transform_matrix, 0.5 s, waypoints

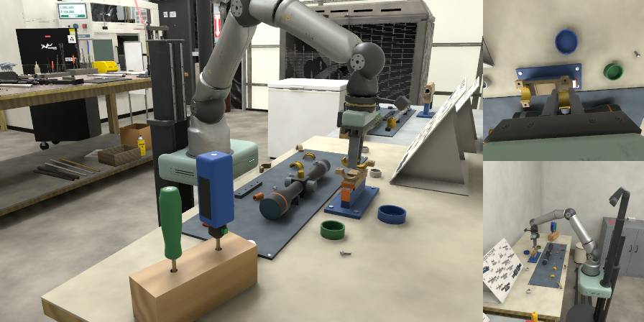R 580 -186 112, -4 0 -100, 0 -100 0, 21. Base. Camera 791 -1048 378, -49 82 -30, 86 51 -2
matrix: 0.999 0.003 -0.038 0.580 0.003 -1.000 0.005 -0.186 -0.038 -0.005 -0.999 0.112; gripper: 0.021
base: 0.000 0.000 0.000

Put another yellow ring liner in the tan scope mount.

matrix: 0.999 0.002 -0.034 0.584 0.002 -1.000 0.001 -0.191 -0.034 -0.001 -0.999 0.102; gripper: 0.000
